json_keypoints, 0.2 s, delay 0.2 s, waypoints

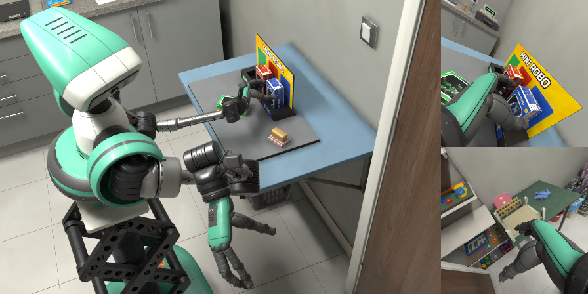R 181 -605 407, 52 -53 -66, -80 -57 -18, 96, tips 15 -12 123, 21 106 124, 4 106 125, -13 107 122, -28 104 102. L 668 177 124, 95 -8 -31, -10 -99 -5, 81, tips 16 1 124, 21 -95 126, 4 -94 126, -13 -94 122, -27 -89 109. Base. Camera -55 -1046 1179, 28 67 -69, 89 -45 -8
{"right": {"points": [118.6, -541.0, 487.0, 228.1, -572.0, 417.6, 134.9, -637.8, 396.8], "thumb": [14.9, -12.0, 123.1], "index": [21.1, 105.6, 124.2], "middle": [3.9, 106.3, 125.3], "ring": [-12.6, 106.7, 121.6], "little": [-28.1, 104.4, 102.2]}, "left": {"points": [554.4, 186.2, 160.7, 663.2, 126.4, 121.4, 673.2, 226.8, 126.2], "thumb": [15.8, 1.4, 124.3], "index": [21.1, -95.2, 125.7], "middle": [4.3, -94.2, 125.8], "ring": [-12.8, -94.4, 121.6], "little": [-26.9, -89.3, 108.7]}, "base": [0.0, 0.0, 0.000]}

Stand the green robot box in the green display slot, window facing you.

{"right": {"points": [118.3, -540.9, 486.9, 227.9, -572.0, 417.7, 134.6, -637.8, 396.8]}, "left": {"points": [542.9, 171.8, 203.1, 649.5, 123.5, 141.5, 652.6, 232.8, 161.4], "thumb": [15.8, 6.8, 124.2], "index": [21.1, -99.6, 125.6], "middle": [4.3, -99.1, 125.7], "ring": [-12.8, -100.1, 121.5], "little": [-27.3, -97.3, 106.2]}, "base": [0.1, 0.5, 0.001]}
